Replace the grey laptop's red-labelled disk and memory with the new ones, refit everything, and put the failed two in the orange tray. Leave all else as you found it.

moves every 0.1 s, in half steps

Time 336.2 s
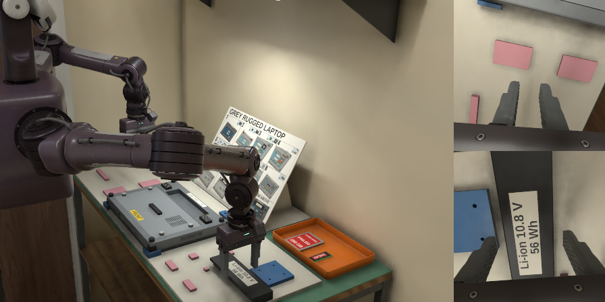C522 R510693524500600500415500448076e477591466 L428670663500600500421500438023e357583673

R498514499
hold
hold
R498498499500502500460
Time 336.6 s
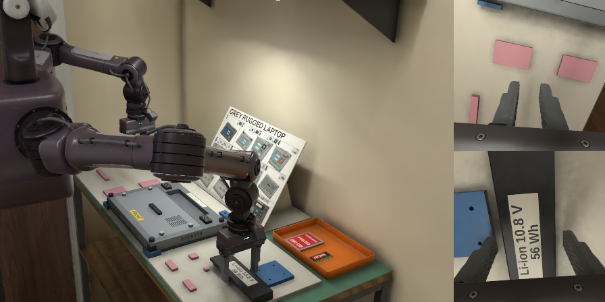C522 R510695524500600500415500448076e477592466 L428670663500600500421500438023e357583673

R498500499500502500460
R498500499500500500460
hold
R498498499500500500460
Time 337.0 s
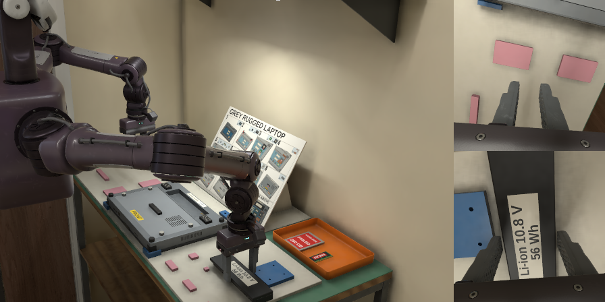C522 R510695524500600500414500448063e477592466 L428670663500600500421500438023e357583673

R498498499500500500460
R498498499500500500490
R498498499501500498490
R498498499501500498490
hold
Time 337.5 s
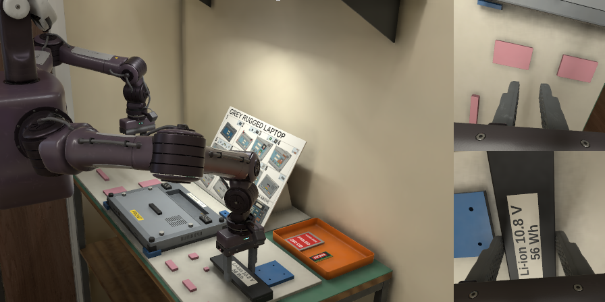C522 R510695524500600500414500448059e477592466 L428670663500600500421500438023e357583673

hold
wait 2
R498472499
R499444502
R495430511
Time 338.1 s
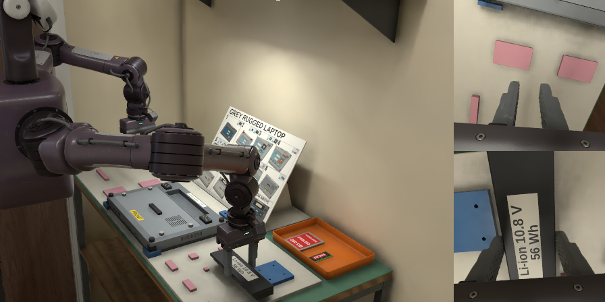C522 R510689524501600500414501448059e476590464 L428670663500600500421500438023e357583673

R486434522
R477454545
R467478570
R458492588e527490572
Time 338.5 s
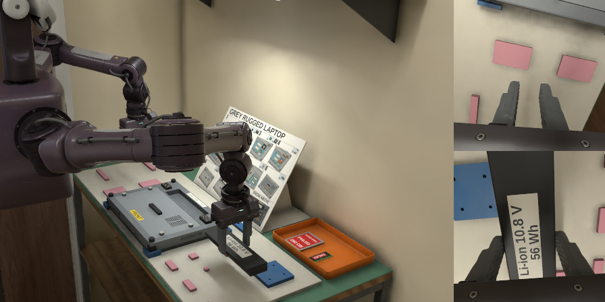C522 R505680534500600500414500448059e478587469 L428670663500600500421500438023e357583673

R454496598e526488583
R452496601e523492588
R452496601e519498590
R453496599e514502594
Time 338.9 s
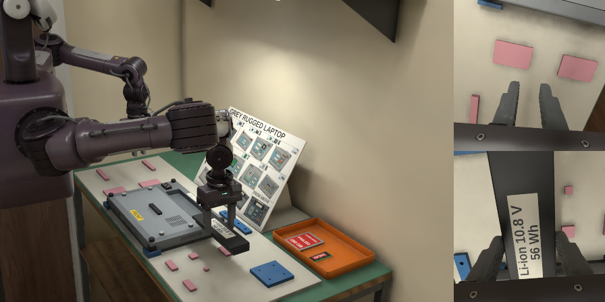C522 R496680556500600500414500448059e483585487 L428670663500600500421500438023e357583673

R453496599e508504595
R454498598e501504597
R454496598e494502597
R451496598e482490603
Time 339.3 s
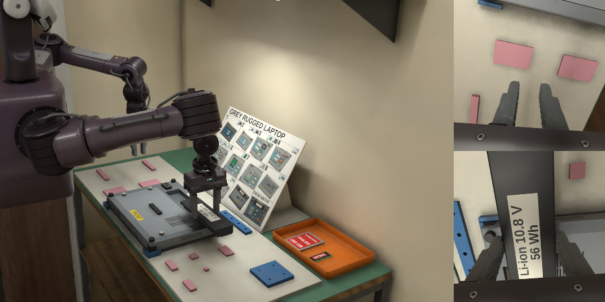C522 R486680578500600500414500448059e483585508 L428670664500600500421500438023e357583673

R451496598e474488604
R454496598e469500601
R455496596e464512597
R458496588e460514590
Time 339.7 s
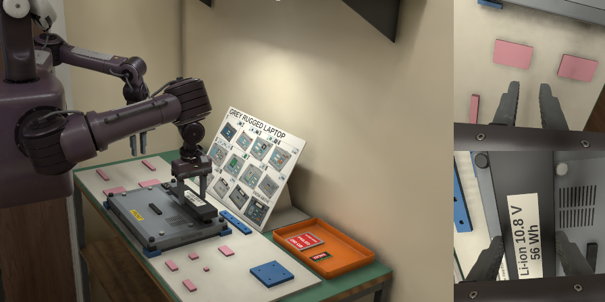C522 R475680600500600500414500448059e477585530 L428670664500600500421500438023e357583673

R465498576e458512578
R474506550e467514555
R486514527e480518535
R495510506502500501500e492510514
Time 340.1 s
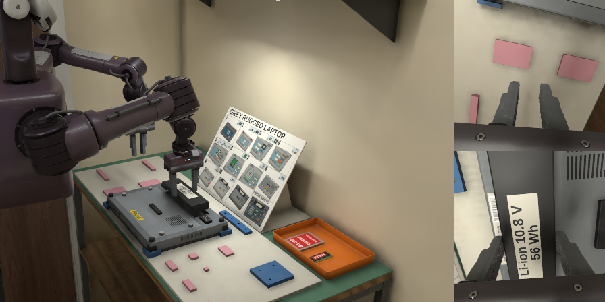C522 R470682613500600500414500448059e470588542 L428670664500600500421500438023e357583673

hold
hold
hold
R498498499501500498500
